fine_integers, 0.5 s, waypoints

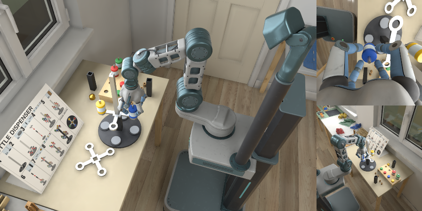R 470 55 211, 1 0 -100, 80 -61 1, 54, tips 0 -36 157, 36 0 157, 0 36 157, -37 0 157. Base. Camera 136 819 1281, 16 -60 -78, -96 -29 2
47031,5485,21066,28130,13921,120,5366,0,-3636,15724,3564,0,15716,0,3630,15718,-3702,0,15694,0,0,0

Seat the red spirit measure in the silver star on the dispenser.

47035,5492,22860,28150,13926,29,5787,0,-3818,15724,3909,0,15701,0,3933,15704,-3773,0,15683,-27,2,0
